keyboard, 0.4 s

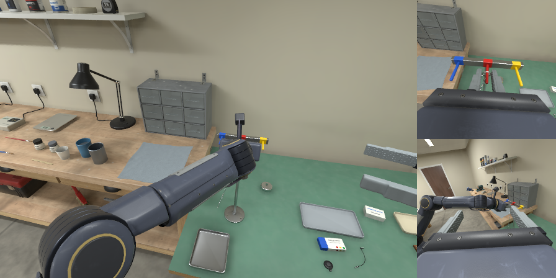R 273 235 271, -81 7 58, 58 11 81, 110. L 105 401 563, 19 45 87, 98 0 -21, 22. Camera 802, 0 56 83, 100 0 0

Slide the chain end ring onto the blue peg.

L> d1 w1 x5
